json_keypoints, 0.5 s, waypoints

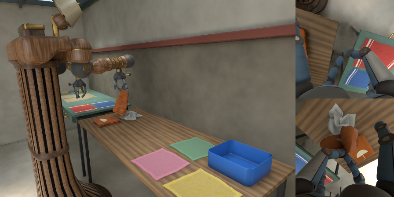R 671 280 314, 5 0 -100, -100 -1 -5, 0, tips 0 -11 177, 116 0 177, 0 7 174, -116 0 177. L 382 639 239, 0 0 -100, -83 56 0, 16, tips 0 18 179, 146 0 157, 0 -18 179, -146 0 158. Base. Camera -379 -1419 649, 62 75 -22, 77 -64 -4
{"right": {"points": [664.6, 279.9, 434.0, 680.7, 279.6, 314.7, 660.7, 279.4, 313.7], "thumb": [0.0, -11.3, 177.2], "index": [115.9, -0.1, 177.1], "middle": [-0.3, 7.4, 174.3], "ring": [-115.7, 0.0, 176.6]}, "left": {"points": [381.9, 639.4, 358.9, 367.4, 649.0, 238.8, 397.2, 629.1, 238.9], "thumb": [0.0, 17.7, 178.8], "index": [146.4, 0.0, 157.2], "middle": [0.0, -17.8, 178.9], "ring": [-146.0, 0.0, 157.5]}, "base": [0.0, 0.0, 0.000]}

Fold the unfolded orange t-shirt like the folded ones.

{"right": {"points": [661.4, 283.4, 420.5, 681.8, 283.3, 301.8, 661.9, 283.2, 300.1], "thumb": [0.0, 5.5, 166.2], "index": [115.9, -0.1, 177.3], "middle": [-0.3, -12.5, 160.4], "ring": [-115.8, 0.0, 176.5]}, "left": {"points": [382.3, 639.4, 358.8, 367.8, 649.0, 238.7, 397.6, 629.1, 238.9], "thumb": [0.0, 17.9, 178.9], "index": [145.6, 0.0, 157.9], "middle": [0.0, -17.7, 179.2], "ring": [-146.1, 0.0, 157.3]}}
